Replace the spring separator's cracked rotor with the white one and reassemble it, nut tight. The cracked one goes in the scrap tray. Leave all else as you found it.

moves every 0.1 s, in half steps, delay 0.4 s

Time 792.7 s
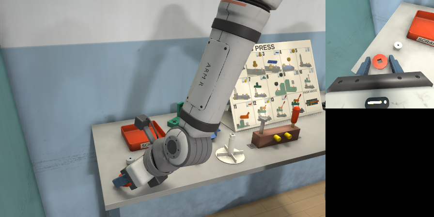C524 R479595374441567546561500579056e552471354

R500484500
R503468504500500500487
R514454514500504500500
R529452530500508500500
R548452550500512500500
R562454568500516500500
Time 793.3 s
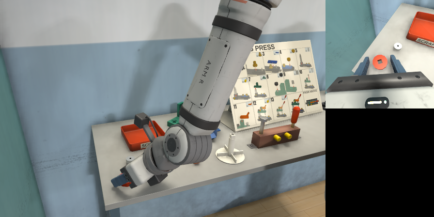C524 R479593374441567546561500579059e552470354

R570458577498520498500
R570462579498520498500
R572464579500520500500
R572464579502520500500
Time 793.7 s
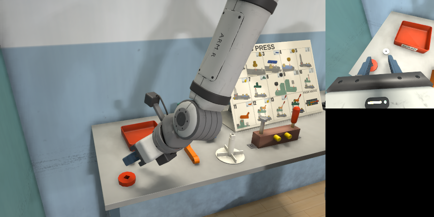C524 R487583382444567549566500575046e559461358

R572464579500522498500
R572464579500522498500
R574464578500522500500
R574464578500520500500
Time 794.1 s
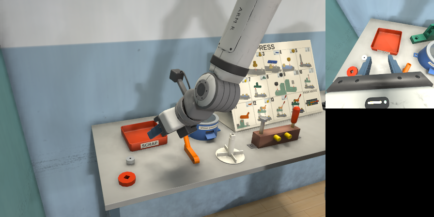C524 R502575398452568556576501565046e568451366

R574466578500520498500
R572472579500520498500
R567490571500520500500
R557508560500516500500
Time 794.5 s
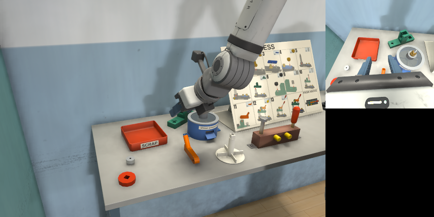C524 R517567414461568562585501553046e578444373

R536532539502510498500
R519548519502506498500
R507558507
R502554502
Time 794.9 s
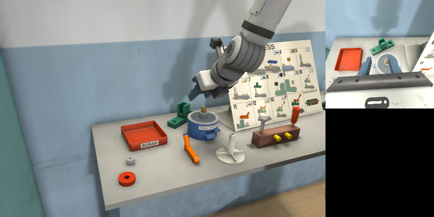C524 R532563430470569566591501541046e588439380

R500544500
R500534498500500500477
R500520500
R500510500
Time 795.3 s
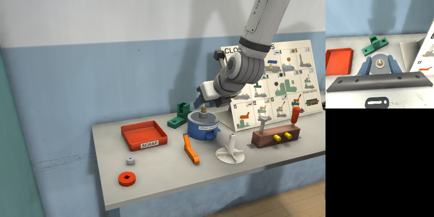C524 R536573434473569568593500537046e581443385

hold
hold
hold
hold
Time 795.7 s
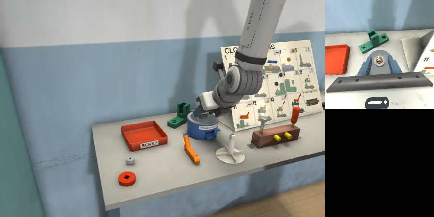C524 R536579434473569568593499537041e574449387

R500498500500500500494
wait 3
R500484500
R500466500
R500448500
R500440498
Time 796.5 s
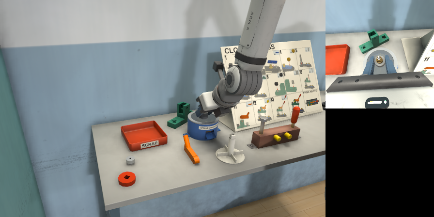C524 R536579434473569568593500537028e574449387

R497440496
R492446489500498500500
R475464469500494500500
R456482448500490502500
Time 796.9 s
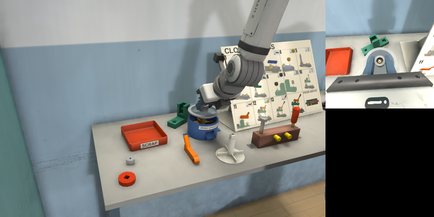C524 R536572434473569568593500537028e579445385

R439500428500488500500
R431510417500486500500
R429516411500484500500
R429518413500484500500
